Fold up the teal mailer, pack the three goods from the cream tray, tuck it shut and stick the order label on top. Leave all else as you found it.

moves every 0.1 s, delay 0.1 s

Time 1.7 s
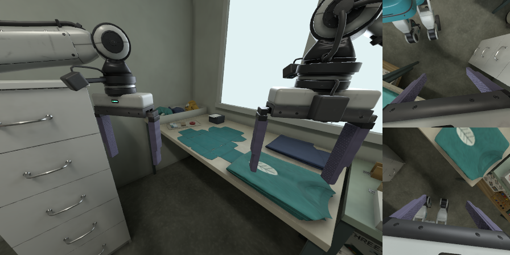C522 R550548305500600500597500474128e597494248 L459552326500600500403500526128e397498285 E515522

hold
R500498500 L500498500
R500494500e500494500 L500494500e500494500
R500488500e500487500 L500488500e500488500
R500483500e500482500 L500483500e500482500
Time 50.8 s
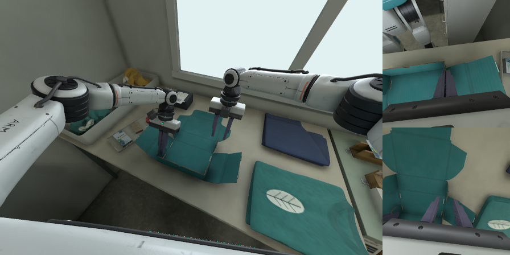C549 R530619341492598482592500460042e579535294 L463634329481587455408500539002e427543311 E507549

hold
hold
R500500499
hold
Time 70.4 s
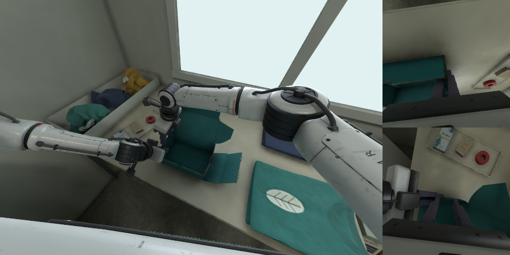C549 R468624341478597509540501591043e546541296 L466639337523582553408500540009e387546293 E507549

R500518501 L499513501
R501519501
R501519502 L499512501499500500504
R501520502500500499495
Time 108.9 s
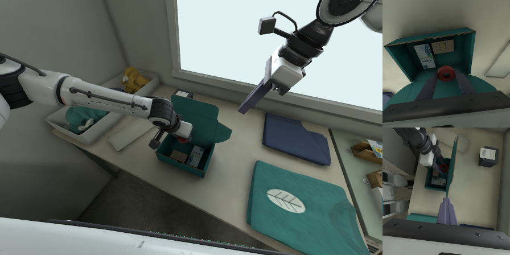C549 R539568329472595513540499592000e612510268 L490619341517591537409500540056e409529306 E507549

L499532500
Re500499500 L499538500e508519503
L500535500
L500529500
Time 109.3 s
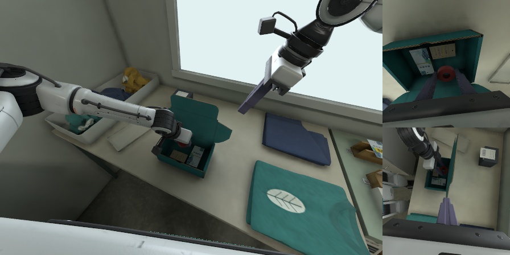C549 R539568329472595513540499592000e612510268 L489631341516591537408500540056e411536307 E507549

L500523500500500500511
L500513500
hold
hold
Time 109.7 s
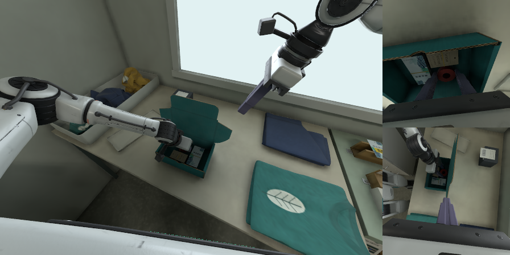C549 R539569329472595513540499592000e612510268 L489641341517591537408500540056e413542308 E507549

hold
hold
hold
hold
L500478500
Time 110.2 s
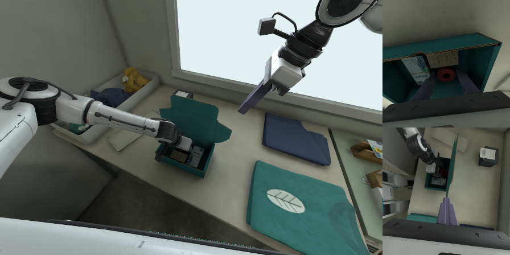C549 R539569329472595513540499592000e612510268 L489641341517591537409500540067e413542308 E507549

L500456500e492472499
L498449500500503500500e489465496
L494452500500507501500
L486457500499514501500
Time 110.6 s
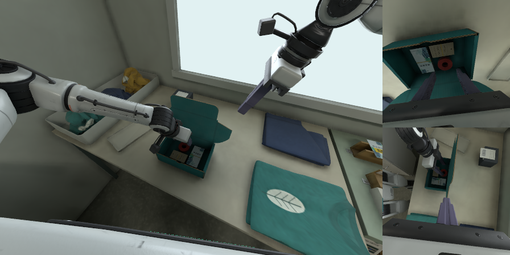C549 R539569329472595513540499592000e612510268 L488623341518591537410500543067e410533307 E507549

R498500503 L478461500498521502500
R488498518 L471463500498527502500
R478498534 L468465500498531502500
R472499540 L467466500498533502500
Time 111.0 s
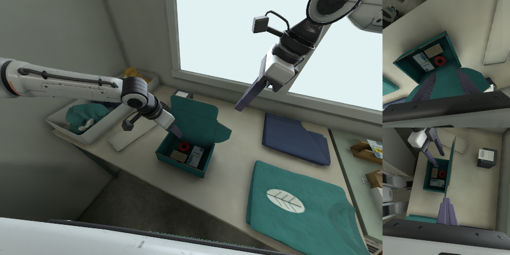C549 R536568334472595513540500592000e609510271 L478606341526593527429499571067e395522299 E507549

R469500537 L467467500498533502500
R465501530 L471469503499532502500
R459503524e458499522 L475473510499532502478
R455505520e456499519 L483480522498532503500
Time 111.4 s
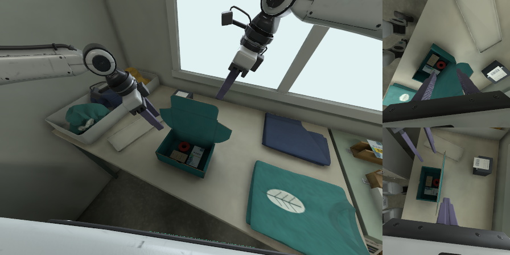C549 R522568349472595512540500592000e593511284 L465592342533594511470499595067e384521289 E507549

R454506518e455504518 L491487533498532503500
R457507516e456505515 L497492538499531502500
R459507515e457506511 L499495539500528502500
R459510514e456510509 L500502533500524502500
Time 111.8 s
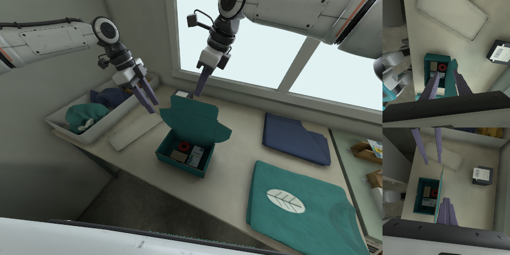C549 R502571356472595512540500592000e573512291 L461586356532594492516503599045e395521297 E507549

R459513513500500501500e453513507 L503511526500520502500
R471510509 L503512517501512502500
R488504504
L499501502
